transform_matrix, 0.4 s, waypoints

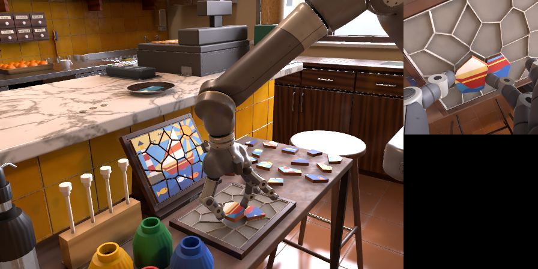R 432 414 59, -6 -14 -99, -38 -91 15, 48, tips 0 -37 176, 30 95 176, 0 34 178, -30 107 171. Base. Camera -15 1039 517, 62 -71 -33, -76 -65 -3
matrix: 0.923 -0.381 -0.055 0.432 -0.385 -0.912 -0.141 0.414 0.003 0.151 -0.988 0.059; gripper: 0.048; thumb: 0.000 -0.037 0.176; index: 0.030 0.095 0.176; middle: 0.000 0.034 0.178; ring: -0.030 0.107 0.171
base: 0.000 0.000 0.000

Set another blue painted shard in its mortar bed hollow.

matrix: 0.927 -0.370 -0.058 0.432 -0.375 -0.916 -0.142 0.413 -0.001 0.154 -0.988 0.057; gripper: 0.034; thumb: 0.000 -0.031 0.174; index: 0.030 0.095 0.177; middle: 0.000 0.025 0.176
base: 0.000 0.000 0.001
